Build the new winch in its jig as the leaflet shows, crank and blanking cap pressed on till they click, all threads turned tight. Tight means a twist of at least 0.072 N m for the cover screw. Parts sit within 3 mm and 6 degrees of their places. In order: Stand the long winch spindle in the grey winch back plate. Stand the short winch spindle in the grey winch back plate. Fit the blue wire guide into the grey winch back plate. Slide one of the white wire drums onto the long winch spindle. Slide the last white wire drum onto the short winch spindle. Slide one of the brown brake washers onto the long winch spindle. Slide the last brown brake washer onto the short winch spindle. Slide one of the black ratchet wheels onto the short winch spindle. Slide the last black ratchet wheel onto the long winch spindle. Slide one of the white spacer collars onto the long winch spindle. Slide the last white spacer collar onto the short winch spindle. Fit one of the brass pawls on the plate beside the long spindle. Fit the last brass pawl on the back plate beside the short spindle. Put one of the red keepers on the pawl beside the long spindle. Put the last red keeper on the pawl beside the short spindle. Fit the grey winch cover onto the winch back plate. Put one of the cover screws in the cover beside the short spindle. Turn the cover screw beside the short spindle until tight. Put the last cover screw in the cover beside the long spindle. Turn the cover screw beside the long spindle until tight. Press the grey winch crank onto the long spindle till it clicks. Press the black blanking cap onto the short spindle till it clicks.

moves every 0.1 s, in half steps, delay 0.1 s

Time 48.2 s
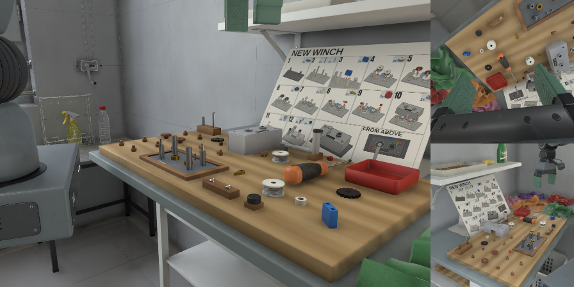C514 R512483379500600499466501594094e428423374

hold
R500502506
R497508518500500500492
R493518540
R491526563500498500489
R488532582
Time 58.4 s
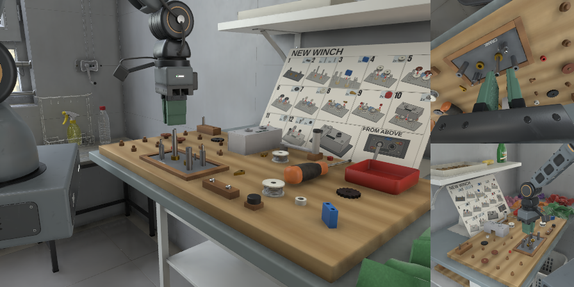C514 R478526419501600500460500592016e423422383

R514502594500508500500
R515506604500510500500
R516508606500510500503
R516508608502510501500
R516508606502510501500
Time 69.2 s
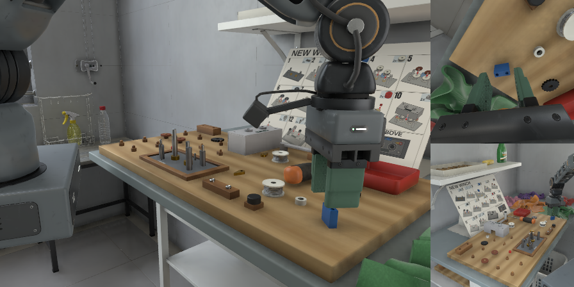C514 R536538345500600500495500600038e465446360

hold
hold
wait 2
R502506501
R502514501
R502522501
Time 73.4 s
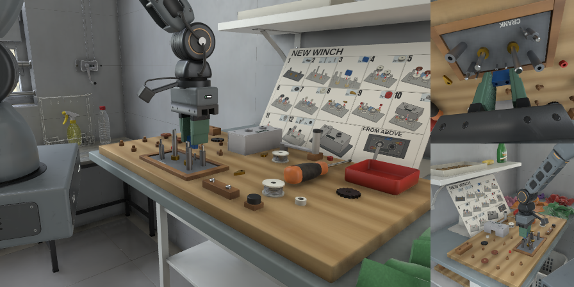C514 R488537415500600500436500577025e436427388

hold
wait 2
R499502498
R499504498
R500508500500502500500
R500510500
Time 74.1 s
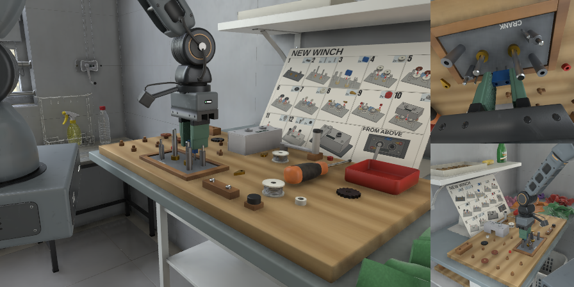C514 R487539414500600500436500577025e437427388

R500510500
R500510500
R500512500
R500510500
R500506500
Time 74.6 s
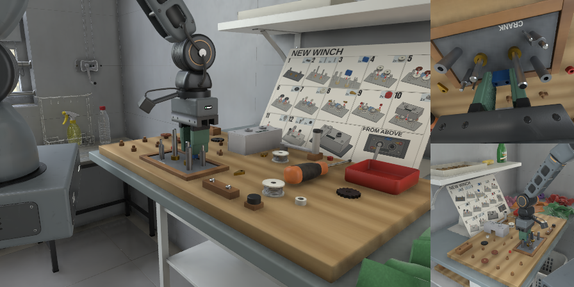C514 R487542414500600500437500577025e439428389

hold
hold
R500500500500500500510
R500500500500500500507
hold
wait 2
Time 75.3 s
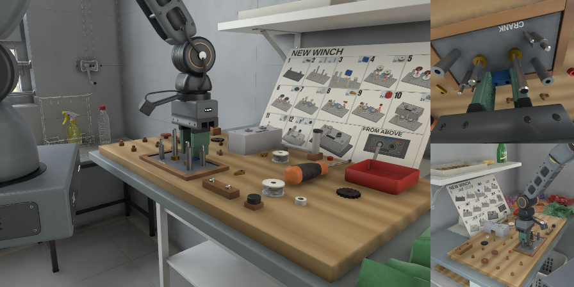C514 R487542414500600500437500577032e439428389

hold
R500498500
R500490500
R500480500
R500466500
R501456498500500500503
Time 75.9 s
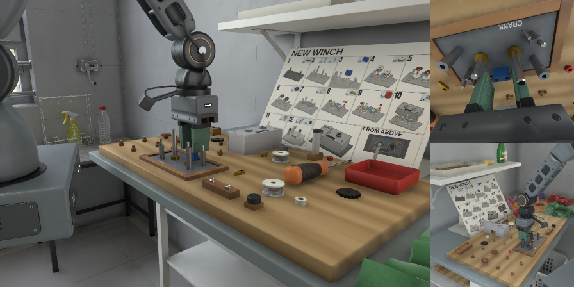C514 R487538414500600500437500577032e437427388

R509458487500508500500
R520470476500520500506
R537486456500538500500
R549498438500552500511
R556506426500558500500
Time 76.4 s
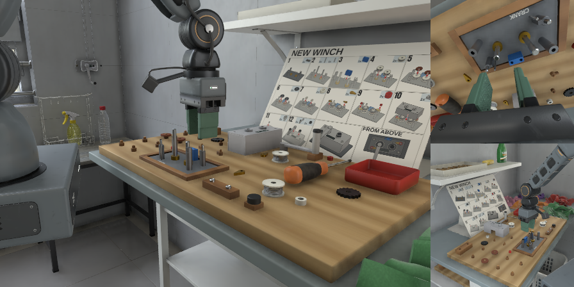C514 R495532405500600500459500591043e436426383

R559508423500562500500
R561510422500562500500
R561514422498562501504
R559516425498562499500
R558514427498560499500
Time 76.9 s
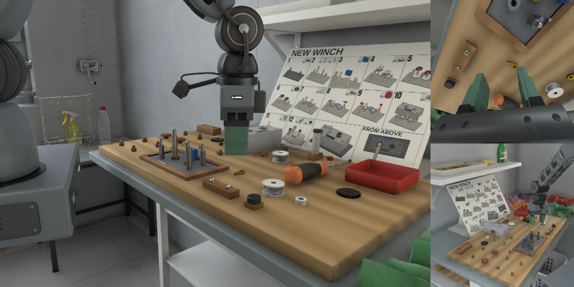C514 R511534384500600500516500599047e447430377

R552512433500554500500
R544512442500546500500
R535514455499538498500
R528514467499528498503
R517512480500516500500
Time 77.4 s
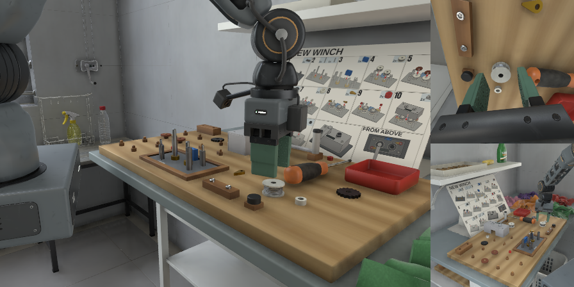C514 R522538370500600501554499584047e456436372

R507510490498508501500
R503506495
hold
hold
hold
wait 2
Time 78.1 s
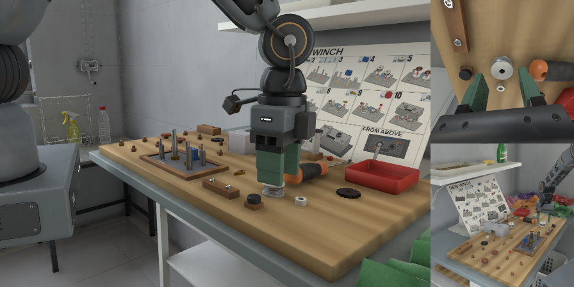C514 R523539369500600500557500582050e457437371

R501508502
R502516501
R502518501
R500514500
hold
R500502500
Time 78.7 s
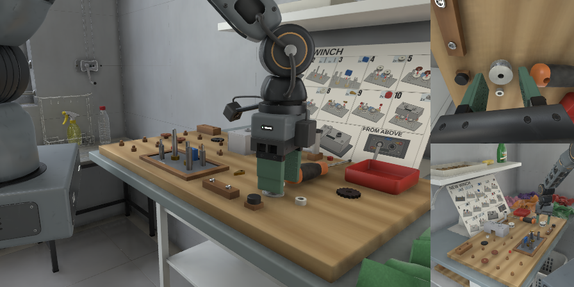C514 R523543369500600500557500582050e459439371

R500500500502500499460
R500500500500500500460
R500500500500500500460
R500500500500500500460
R500500500500502500461
